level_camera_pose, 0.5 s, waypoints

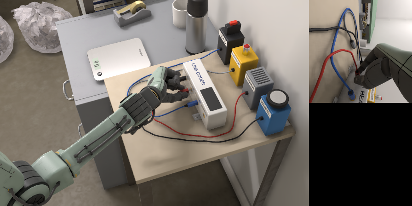R 42 981 779, 76 59 26, -31 -3 95, 1, tips 20 41 149, 21 70 151, 8 54 79, -14 50 70. Camera 1029, -3 80 60, 100 4 0
R510745445576559526469497595001t500500500i500500500m500500500r500500500

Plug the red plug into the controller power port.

R512745445576559526470497595000t500510497i502489496m500500499r500501499
